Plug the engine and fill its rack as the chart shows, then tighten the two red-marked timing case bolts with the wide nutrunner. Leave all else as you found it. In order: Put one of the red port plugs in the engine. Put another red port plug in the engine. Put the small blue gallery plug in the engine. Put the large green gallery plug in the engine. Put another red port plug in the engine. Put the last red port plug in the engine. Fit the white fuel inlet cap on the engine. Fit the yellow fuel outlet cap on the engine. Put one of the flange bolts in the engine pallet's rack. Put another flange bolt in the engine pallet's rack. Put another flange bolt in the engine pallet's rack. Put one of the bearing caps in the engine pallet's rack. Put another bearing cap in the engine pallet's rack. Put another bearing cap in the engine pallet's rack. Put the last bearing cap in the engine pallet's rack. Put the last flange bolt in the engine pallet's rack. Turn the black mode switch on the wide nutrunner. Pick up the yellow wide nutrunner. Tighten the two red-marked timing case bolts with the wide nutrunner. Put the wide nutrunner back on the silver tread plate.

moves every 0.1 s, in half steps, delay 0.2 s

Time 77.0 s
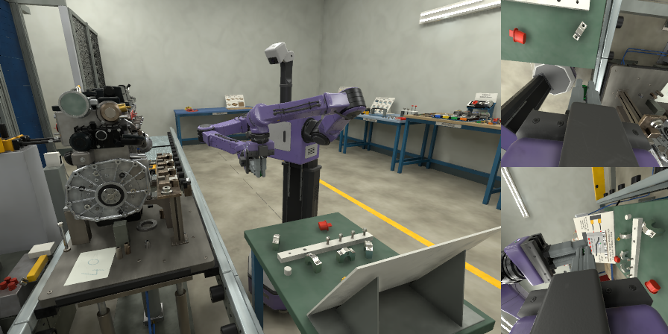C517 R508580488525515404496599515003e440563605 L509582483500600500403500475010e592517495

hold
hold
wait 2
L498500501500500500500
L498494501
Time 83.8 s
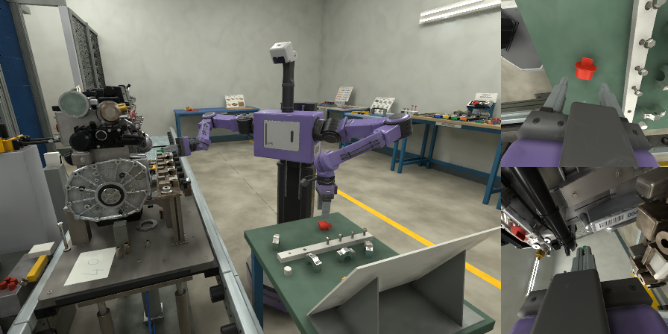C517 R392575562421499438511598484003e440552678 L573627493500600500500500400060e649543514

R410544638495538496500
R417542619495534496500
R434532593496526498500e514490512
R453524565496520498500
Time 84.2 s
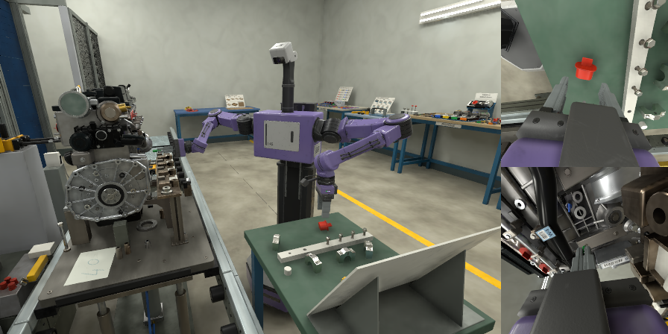C517 R377581584410499456510597478003e446550684 L573627493500600500500500400060e649543515

R471514538499512498500
hold
R495502508
hold
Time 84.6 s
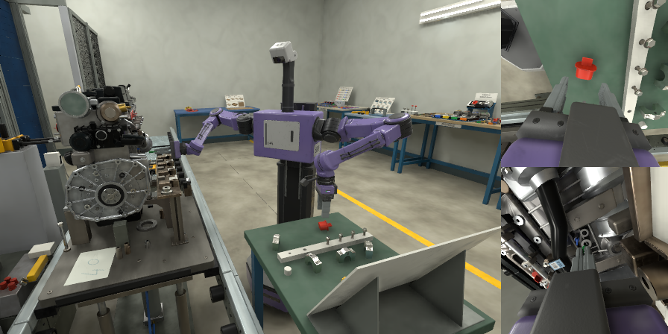C517 R370585595406500466509597476003e447549685 L573627493500600500500500400060e649542514

hold
hold
R485500495 L500516500
R467500487 L500534500
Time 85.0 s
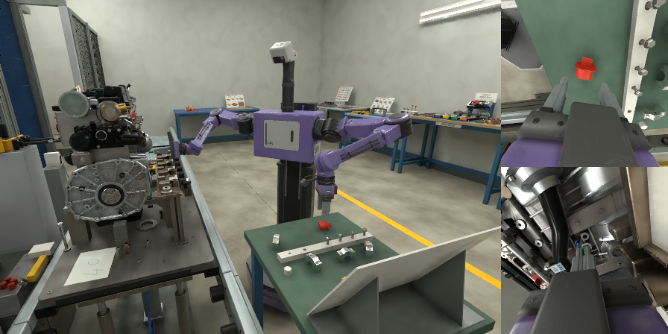C517 R369585595406500467509597476003e447549685 L573627493500600500500500400060e649542514

R444500480 L500560500
R426502474 L499576498
R427502476 L499576498
R438500478 L500564500
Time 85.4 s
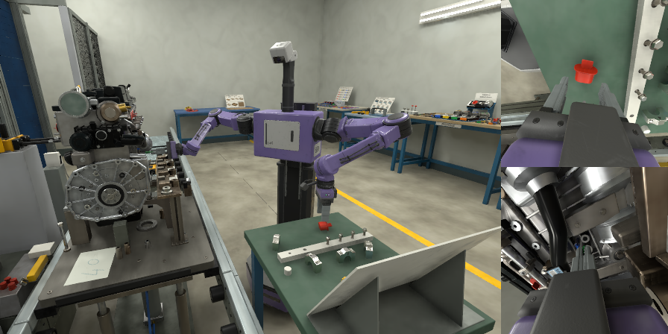C517 R362585593406500467509597476003e444551682 L573634493500600501500501400060e646542512

R456498484 L500546500
R472498491 L501532502
R485498495
hold
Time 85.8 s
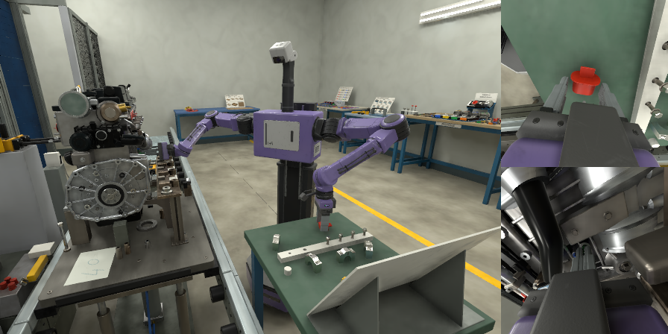C517 R354585590406500467509597476003e440552678 L573643493500600501500501400060e642543509

hold
hold
R500500500 L500500500500500500460
L500500500500500500460
L500500500500500500460
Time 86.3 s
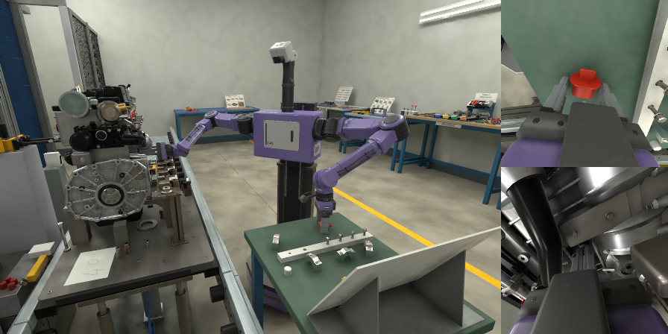C517 R353585590406500467509597476003e439553678 L573644493500600500500500400060e642544508

L500500500500500500490
L500500500500500500490
L500500500500500500490
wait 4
R493500497 L500494500
R485500495 L500488500
R479500492 L500474500
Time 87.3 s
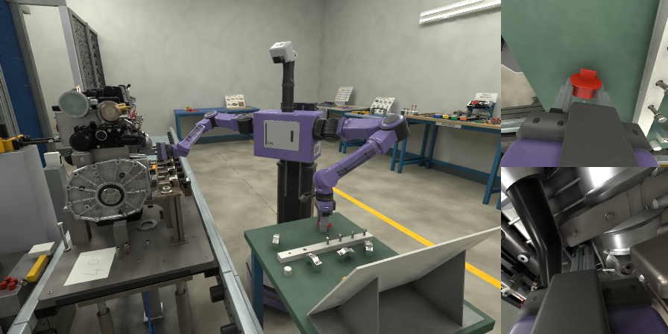C517 R353585590406500467509597476003e439553677 L573644493500600500500500400041e642544508

R477500493 L500464500
R483500494 L500450500
R489498497500500500510 L501442502
R492498498500500500507 L500438500
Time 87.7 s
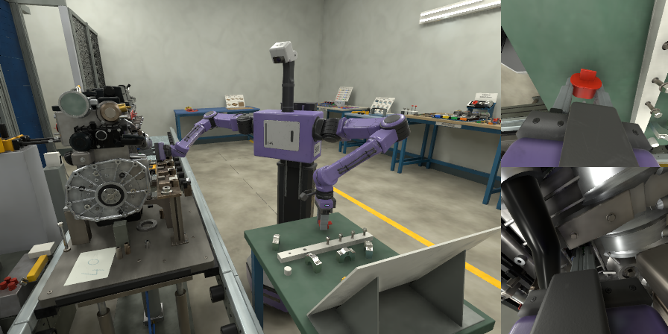C517 R350585588406500467509597476003e438553676 L573640493500600500500500400041e644543510

L497436499500498500500
L496436498500494500500
L496440498500490500500
L496456498502490499500
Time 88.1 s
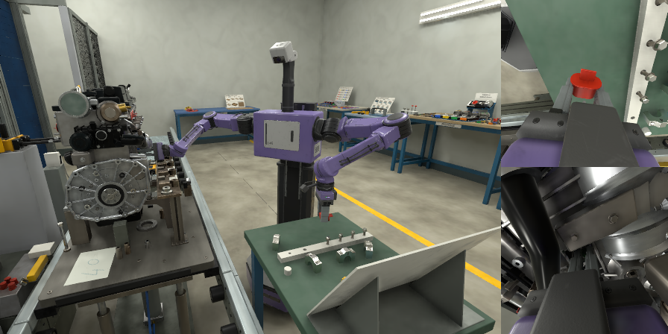C517 R349585588406500467509597476009e437553675 L573632493500600500500500400041e647542513

hold
hold
hold
hold
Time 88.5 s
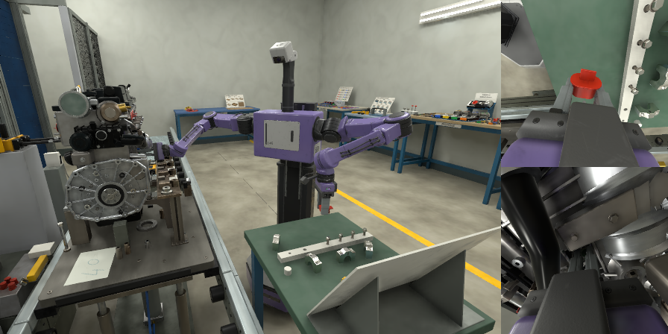C517 R349585588406500467509597476009e437553675 L572624493500600501505501400041e649541514

R509500504 L495482496500488500500
R518500508 L489466493500476500500
R536500514 L484452489500464500500
R551500516 L481448488500460500500
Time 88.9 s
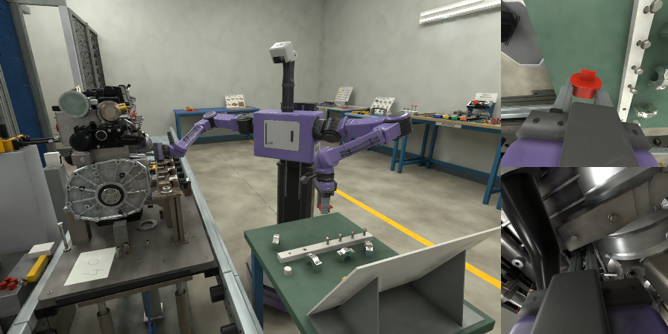C517 R350585588406500467509597476009e437553675 L572623492500600501508501400041e648541514

R566498514500498500500 L478448487500458500500
R575494504501496502500 L478450487500456500500
R576484478501490502500 L478452487500456500500
R571474446502484503500 L480452486500456500500
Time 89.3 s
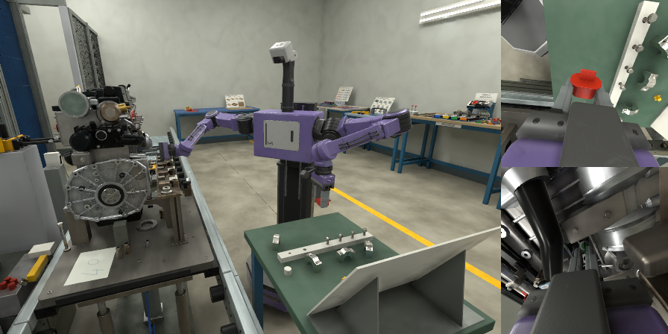C517 R359585591406500466509597476009e442552680 L569614490500600501531501405041e646537514

R565464406504474502500 L478454487500456500500
R563456374505468504506 L478456487500456500500
R564452353506462506500 L478458487500456500500
R568452344506460506514 L478460487500456500500
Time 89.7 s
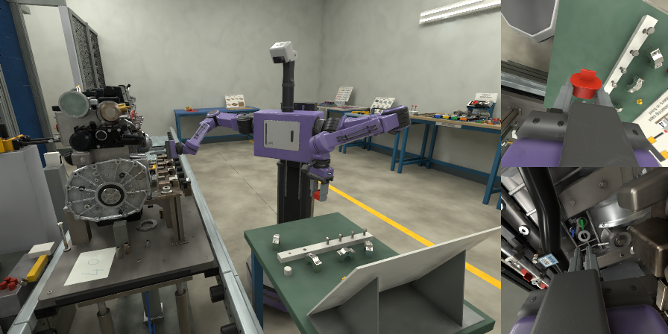C517 R369581582409500458510597478009e443552681 L566607488500600501551501414041e644534513

R575452341506458506500 L480460486500456500500
R584454343508458505500 L480462486500456500500
R593458347508456505500 L478462487500456500500
R600462352508456505500 L478464487499458498500
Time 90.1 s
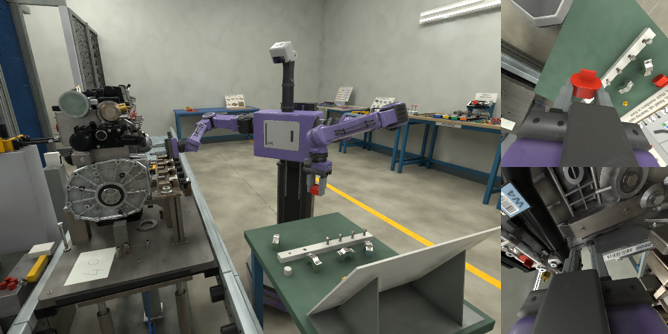C517 R381573555422499438511598484026e434555671 L562600486500600501572501431041e641530512

R611464357506456506500 L478466487500456500500
R617468365506456506500e466510423 L478468487500456500500
R629470372506454506500e470512422 L480470486500456500500
R636476380508454505500e475514422 L480470486500456500500
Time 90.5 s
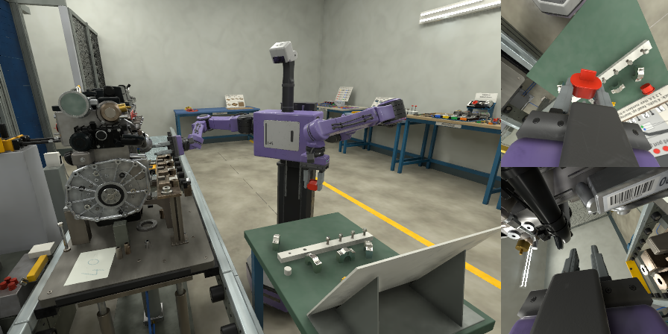C517 R397567532438499421511599490026e427556659 L559595484500600500587500450041e637527511

R643478389508454505500 L480472486500456500500
R651484398508454505500 L478472487500456500500
R657488409508452505500 L478476487500456500500
R665490418508452505500 L478476487500456500500
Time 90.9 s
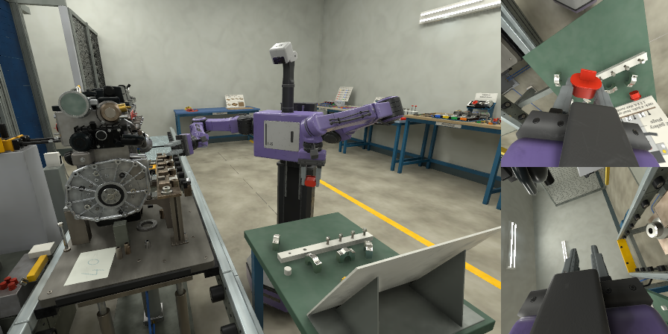C517 R419564514459501409510599497026e423558646 L556590482500600500596500472041e634525510

R670496429508452505500 L480478486500456500500
R674500441508454505500e494504420 L478478487500458500500
R679506452506454506500 L478480487500456500500
R679508461506454506500 L478482487500456500500
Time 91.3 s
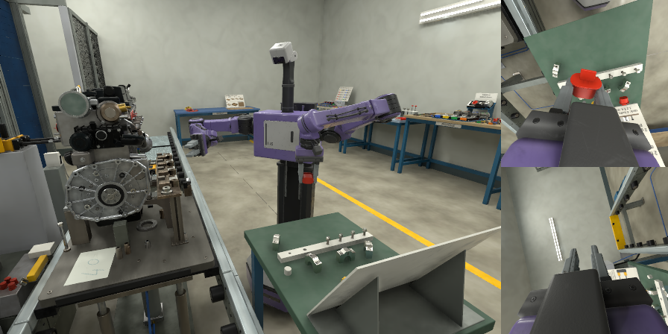C517 R442563503480504402508600502026e422558637 L553587480500600501600500493041e631523509

R682514469506456506500 L478484487498456501500
R680518474508456505500 L481486488498456501500
R681522479508458505500e515504407 L481488488500456500500
R680526482508460505500 L481488488500458500500
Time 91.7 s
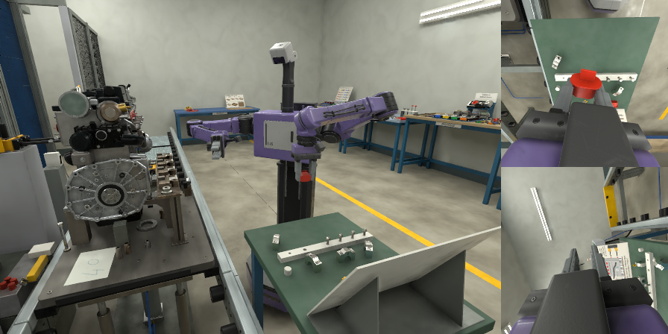C517 R470564497504507400503600507026e421558624 L549584478500600500599500517041e628522509

R678530483506462506500 L481490488500460500500
R678534483505462504500 L482490490500466500500
R676536479505464504500 L486494492500472500500
R673538478507466503500e556512387 L490496494500480500500
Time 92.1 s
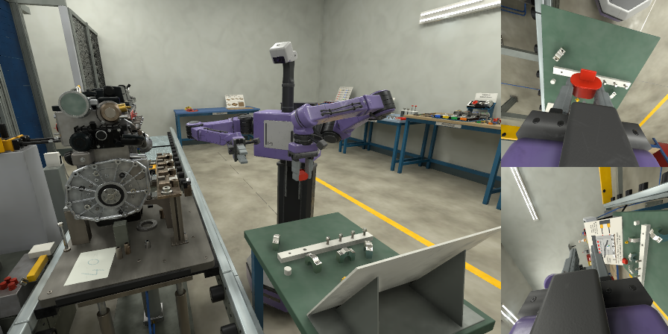C517 R501569493527511404498599511026e426559604 L546582476500600500591500541041e624520507

R659536478507470503500e560516397
R639534480505474504500e559516411
R608526482504480502500
R577518489501486502500 L500498500
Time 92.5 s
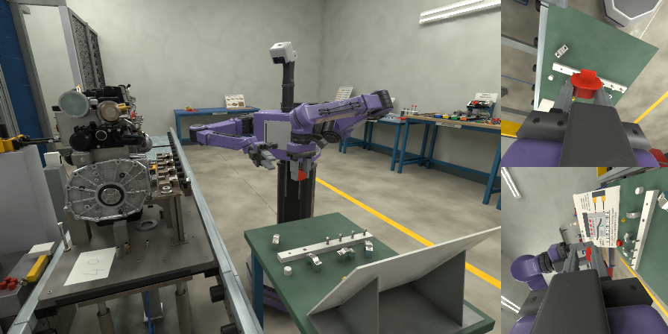C517 R527574490543515411494599513026e435561587 L545582475500600500587500549041e622520507

R544512492501492502500
hold
R506502499500498500500
hold
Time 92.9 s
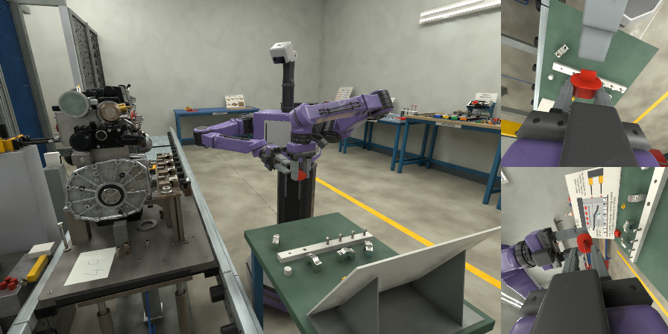C517 R537577489548516414492599514026e440562582 L545582475500600500587500549041e622520507

hold
hold
R506502490
R511504479
R519506465
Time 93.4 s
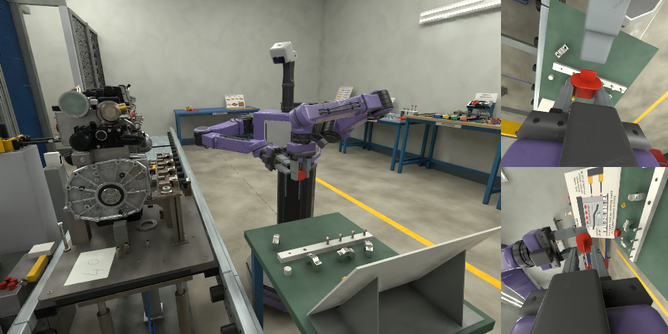C517 R537577488548516414492599514026e440562581 L545582475500600500587500549041e622520507

R523508456
R522506459
R517506466
R511502479
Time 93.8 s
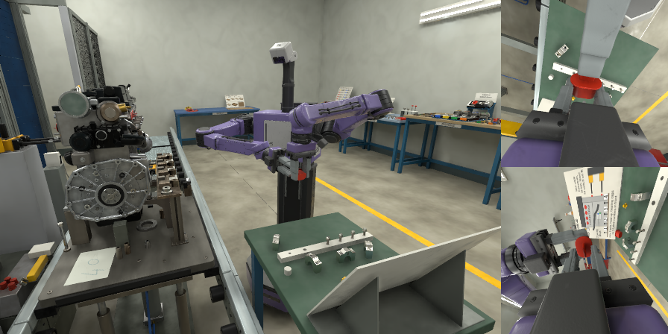C517 R541578482549516414492599514026e444563577 L545582475500600500587500549041e622520507

hold
hold
hold
R501500502500500500474
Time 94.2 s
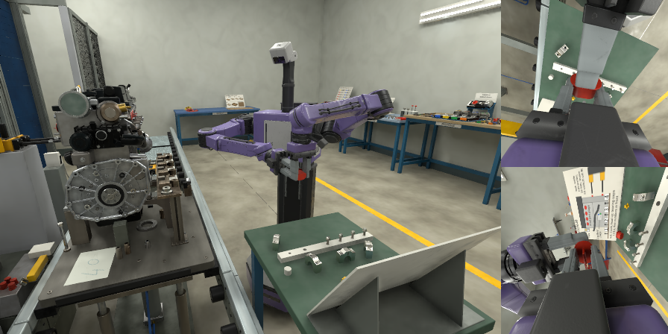C517 R542578480549516414492599514026e446563575 L545582475500600500587500549041e622520507

hold
hold
hold
hold
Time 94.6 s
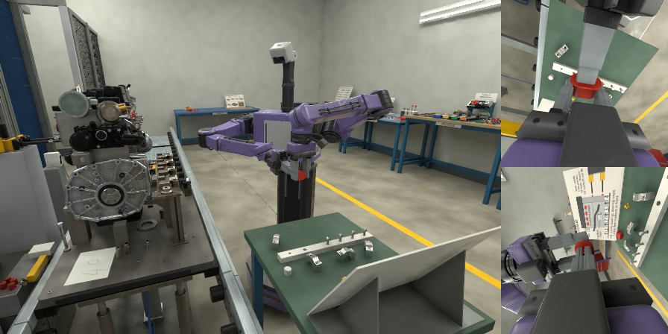C517 R542578480548516414492599514003e447563575 L545582475500600500587500549041e622520507

hold
L500500500500500500516
hold
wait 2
L500494500
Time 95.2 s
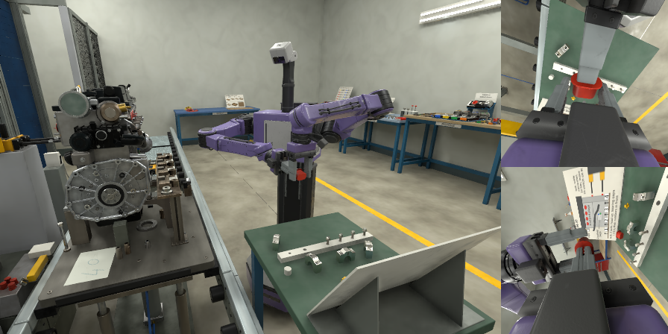C517 R542578480549516414492599514003e447563575 L545582475500600500587500549057e622520507

L500484500
L500466500
L503446498
R493496500500502500500 L514436492
R480488498500504500500 L532438479500502500500
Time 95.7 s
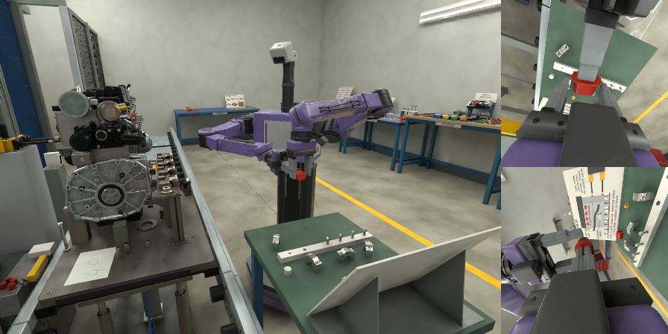C517 R542578480549516414492599514003e446563575 L545578475500600500587500549057e622518508

R455476494500510500500 L556462462500504500500
R427462490498514501500 L582494442500506500500
R397448487498520501500 L603528427500508500500
R373434487498524501500 L618556416500508500500
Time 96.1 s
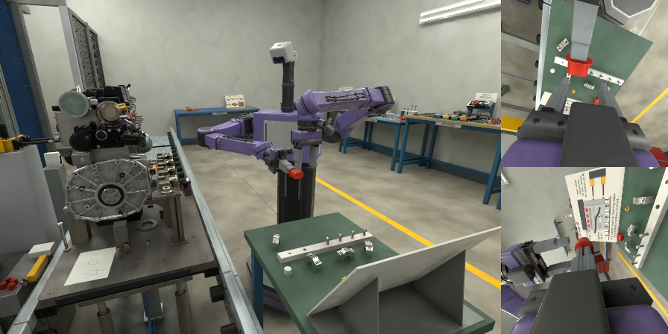C517 R537576479545516412493599514003e444560577 L552570470499600500588501547057e626517510

R354426489498528501500e446452562 L623578413501508497503
R344420493496532500500e448452568 L623592413499508498500
R339420500496532500500e451456574 L619600415499508498500
R336422507496534500500e454454579 L617608419499510498500
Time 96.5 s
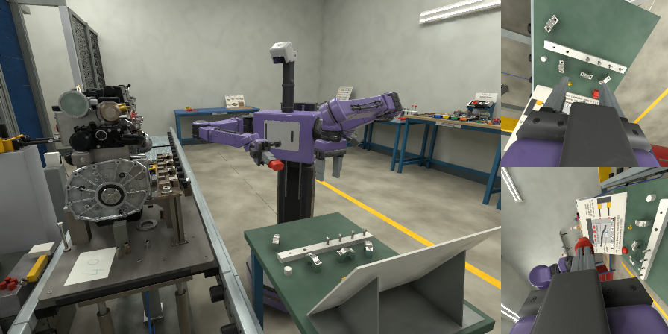C517 R519567477534515407494599514003e438554583 L568579458499600500590500544060e633522511

R337424515497534502500e459456580 L614614421499508498500
R337428523497534502500e463464583 L610620423499508498500
R336430530497534502500 L607624425499508498500
R337432539497536502500 L605628426499508498500
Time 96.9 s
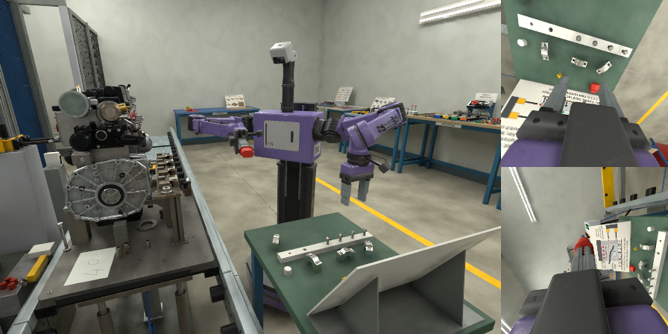C517 R490553479515513402496599512003e429546598 L588598444500600501592500539060e639533510

R338436548497536502500 L599626432
R340438556497538499500 L590616440497506499500
R343442565497538499500 L571598451
R344444574496538500500e486496594 L553574464
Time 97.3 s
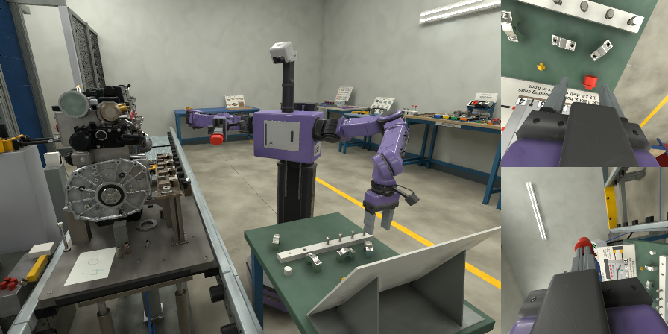C517 R465543485496511401497599511003e424542612 L604617433500600501594499535060e638540506

R348448585497538502500e490504597 L532548476497502499500
R352454595497538502500e494510599 L517526485
R358456605497540502500e499512600
R365460613497540502500e504518600
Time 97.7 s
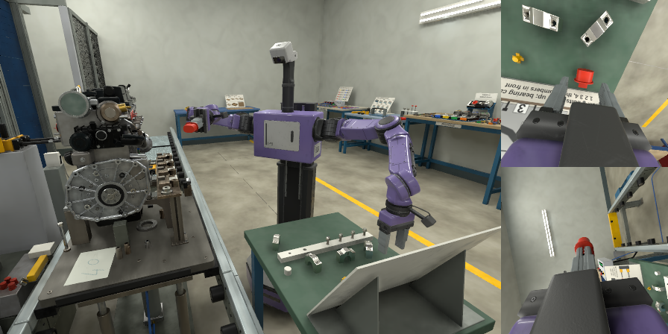C517 R441534497476509403499600509003e422541628 L611627428500600501594500534060e635545504

R373464622497542502500
R379470630497542502500
R387476639497542502500
R393480645496542500500
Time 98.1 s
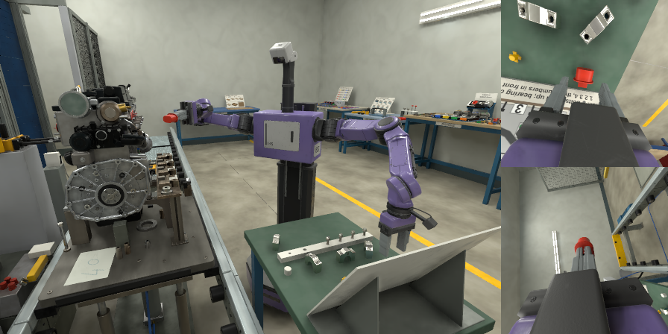C517 R422529513458507409500600508003e423543640 L611627428500600500594500534060e635545504

R399484651496542500500
R404490655496542500500
R410496658497542502500
R414500661498542501500
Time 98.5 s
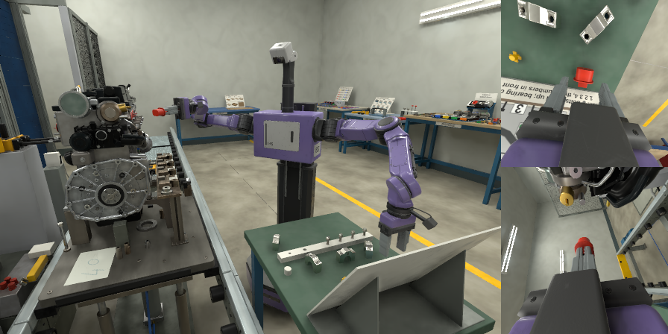C517 R404525539437504422501600505003e428552660 L611627428500600500594500534060e635545504

R416506664498542501500e558554586
R416510664497542502500
R414516661497544502500
R410520658497544502500
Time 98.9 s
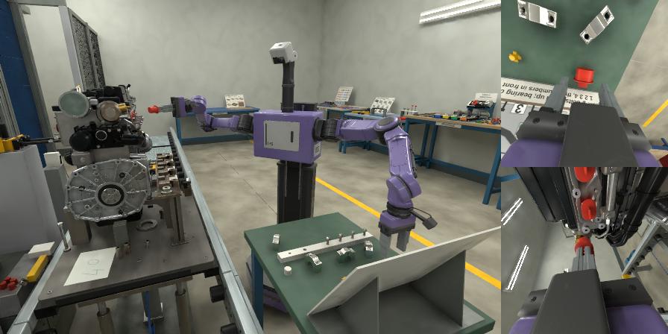C517 R392526560423503436501600503003e434559670 L611627428500600500594500534060e635545504

R409522647497540502500
R412524634497536502500
R425522609498530501500
R444518582498524501500
